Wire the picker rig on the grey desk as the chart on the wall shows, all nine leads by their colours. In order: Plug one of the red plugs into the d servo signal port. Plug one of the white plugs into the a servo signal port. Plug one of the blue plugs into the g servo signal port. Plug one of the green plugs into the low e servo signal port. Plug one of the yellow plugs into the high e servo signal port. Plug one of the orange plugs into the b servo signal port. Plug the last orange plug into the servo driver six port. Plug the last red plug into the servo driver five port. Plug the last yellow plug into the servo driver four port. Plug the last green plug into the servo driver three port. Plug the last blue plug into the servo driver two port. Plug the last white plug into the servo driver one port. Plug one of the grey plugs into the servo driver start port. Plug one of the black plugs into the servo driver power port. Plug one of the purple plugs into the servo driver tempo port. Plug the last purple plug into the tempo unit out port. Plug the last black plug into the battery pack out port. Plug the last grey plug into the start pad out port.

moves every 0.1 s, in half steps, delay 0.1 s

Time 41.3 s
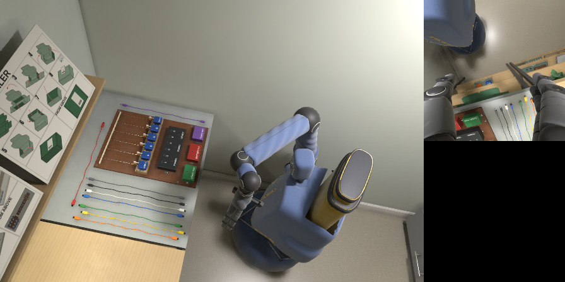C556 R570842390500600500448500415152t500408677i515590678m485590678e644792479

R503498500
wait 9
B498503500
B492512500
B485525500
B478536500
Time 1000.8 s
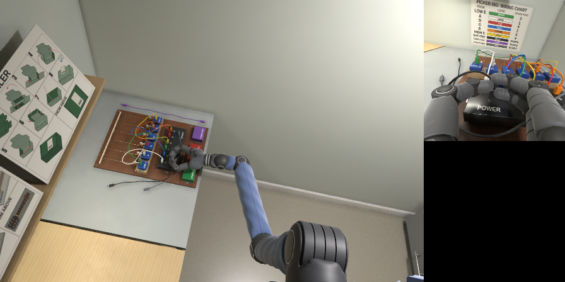C556 R492869467404521517516491598000t500487658i515503660m485510660e596839345

R501500499
hold
R501502499
hold
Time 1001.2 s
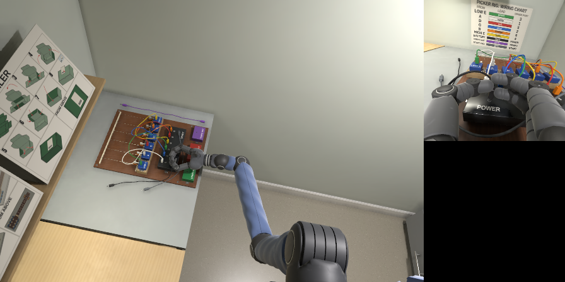C556 R492869467404521518516490598000t500487658i515503660m485510660e596839345

hold
hold
R500498497
R500496497
R501496496
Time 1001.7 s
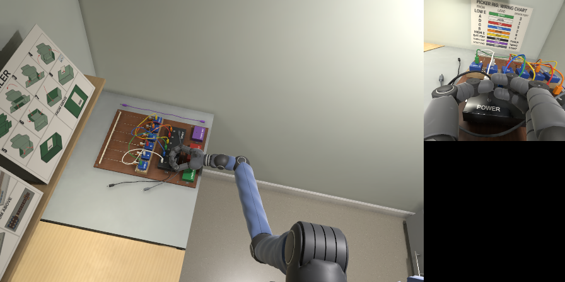C556 R492869467404521518516491598000t500487658i515503660m485510660e596839345

hold
R501496496
hold
R501496496
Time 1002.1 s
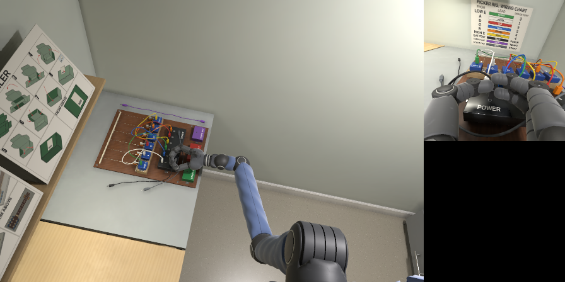C556 R492869467404521518516490598000t500487658i515503660m485510661e596839345

hold
hold
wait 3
R501498499
R501500499
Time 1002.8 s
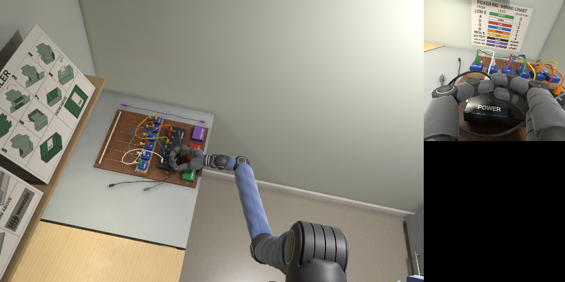C556 R492869467404521518516490598000t500487659i515503660m485510661e596839345

R501502496
R501502496
hold
R501504499
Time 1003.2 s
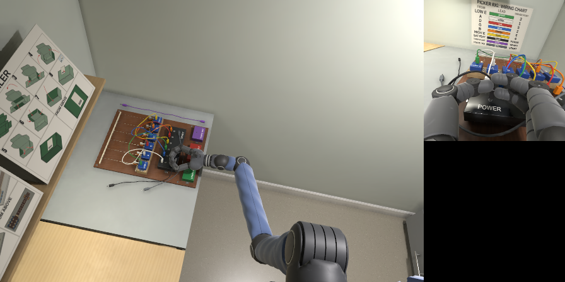C556 R492870467404521518516490598000t500487659i515503660m485510661e596839345

hold
hold
hold
R501502496500502500500t500513492i500489493m500488493
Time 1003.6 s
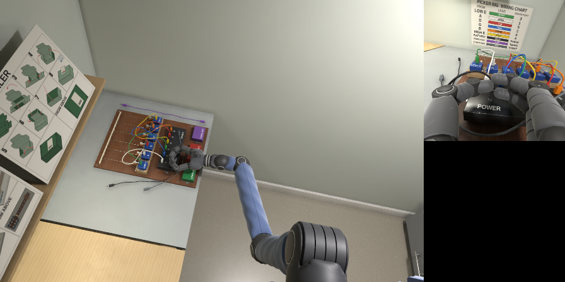C556 R492870467404521518516490598000t500487659i515503660m485510661e596839345

R501504496500504500500t500514491m500487493
R501506496500508500500
R500506494499510501500
R500508494499512501500
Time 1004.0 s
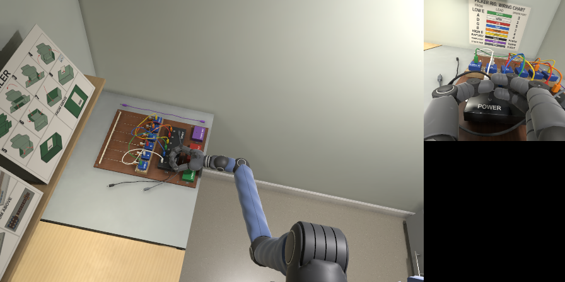C556 R493870467405521522520491597000t500488658i515503660m485510661e595841341

R501508496500512500500
R501508496500508500500
hold
hold
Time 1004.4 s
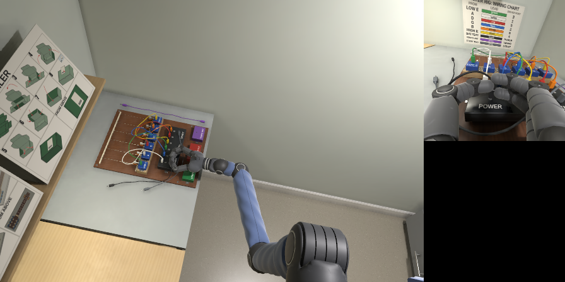C556 R493870467406521527526490596000t500488658i515503660m485510661e593842336

R500508494501500501500
R497508494501496501500
R497510494501494501500
R497508494503492500500
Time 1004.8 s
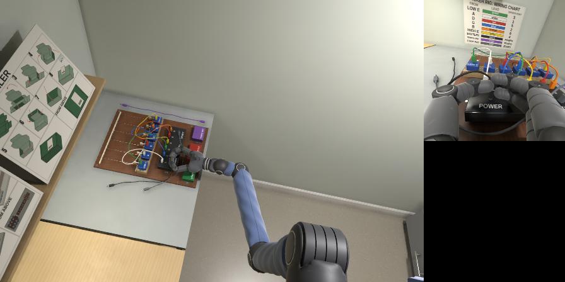C556 R493871467406521525524489597000t500488658i515503660m485510660e594841338

R498508493501490499500
R498506496500490500500
hold
hold
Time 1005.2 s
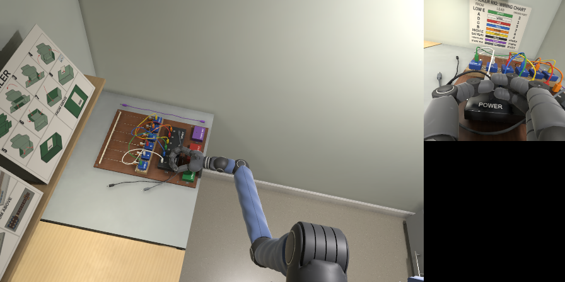C556 R492871466404521520518488598000t500488658i515503660m485510660e595840342

R498508496
R500510494
R500512494
hold
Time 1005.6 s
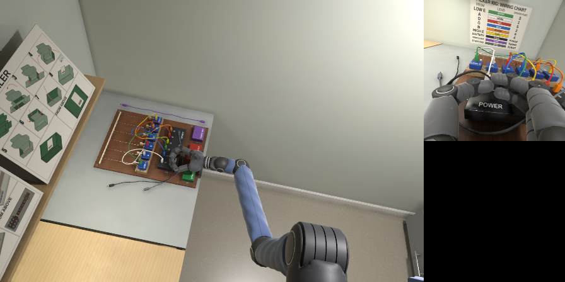C556 R492871466404521520518488598000t500488658i515503660m485511660e596840342

R498512496
hold
hold
R500506497t500511493i500491494m500489494
R501502499t500510495i500492496m500490495
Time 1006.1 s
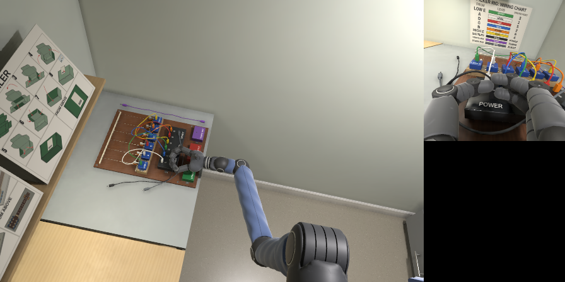C556 R493871466404521520518488598000t500488658i515503660m485511660e596840343

R501498499t500508496i500493497m500492496
R501496499i500494497
Rt500505497i500499498m500496497
Rt500498499i500508500m500502499
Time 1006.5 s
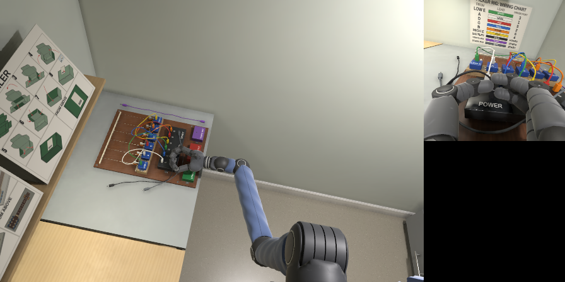C556 R493871466404521520518489598000t500487659i515503660m485511661e596840342

Rt500494500i500514500m500507499
Rt500493501i500514501m500507500
R501496499t500494500i500509500m500506500
Rt500498500m500502500
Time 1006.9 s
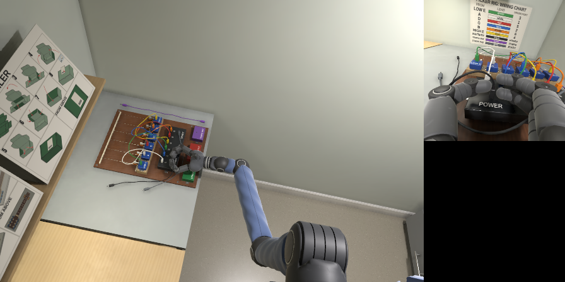C556 R493871466404521520518489598013t500481659i515516660m485517660e596840342

Ri500501500
Rt500499500i500501500m500501500
Rt500499500
R503496497i500502500m500502500
R508492497t500499500m500501500
R518488495i500501500
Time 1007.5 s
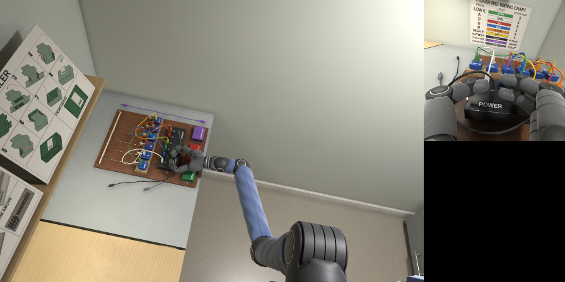C556 R493871466404521520518489598018t500479658i515519660m485519660e596840342

R532482492
R539478490e518500498
R528482493
hold
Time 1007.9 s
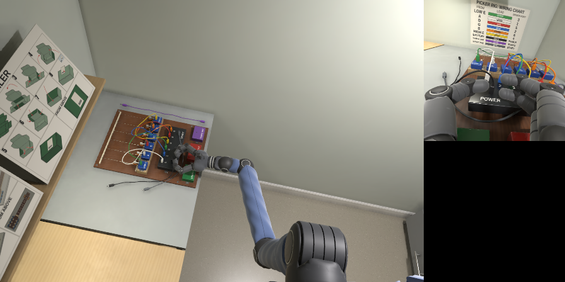C556 R499868465404521520518489598019t500479658i515520660m485520660e600841340

hold
hold
R505484494510502495500
R509470490519506491500
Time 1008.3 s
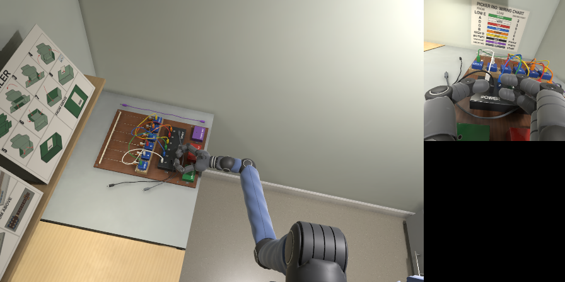C556 R499868465404521520518488598019t500479658i515520660m485520660e600841339

R511458483529510483500
R506450479534512477500
R499444472537514474500e496512425
R493442466538514470500t500496500i500504500m500504500e487512420
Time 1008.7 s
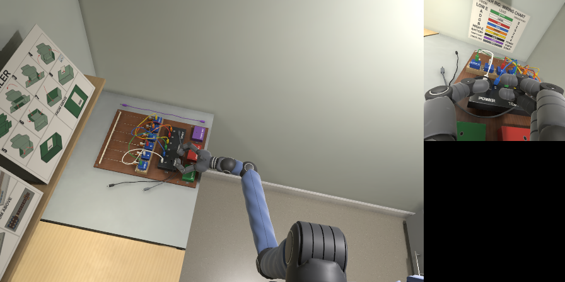C556 R501859462410529532521464591019t500479658i515520660m485520660e602843325

R487444461540514466500t500493500i500506500m500507500e484510420
R480446457537512463500m500506500e480506424
R471446452532510459500e473504435
R463448449529506456500e467502445
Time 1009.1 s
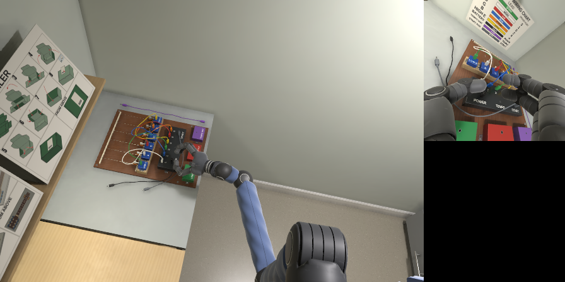C556 R498848454422540549515437576031t500472658i515525660m485526660e598845309

R453450445524502454500
R444454443518500451500
R438458440511496453500
R437462442504492455500
